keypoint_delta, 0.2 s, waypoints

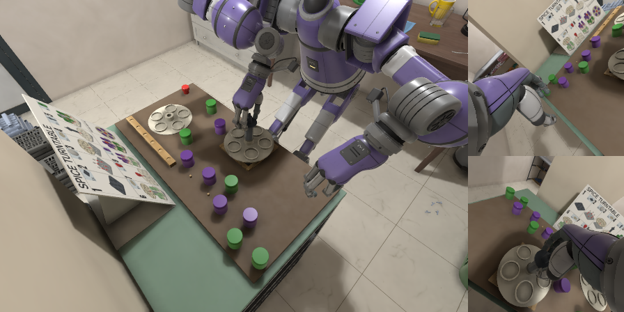R 33 511 538, 2 100 0, -66 1 -76, 41, tips 16 19 124, 24 74 125, 6 74 125, -10 43 56. L 185 448 269, 0 100 0, 94 0 35, 49, tips 15 -14 124, 24 -79 125, 6 -79 125, -10 -40 66. Base. Camera 652, -2 79 62, 100 3 0

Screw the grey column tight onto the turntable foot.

R501500501500501469495499527t502519496i499490498m501490497r500500500 L500500500496500499504500502t500500500i500500500m500500500r500500500 B500500500
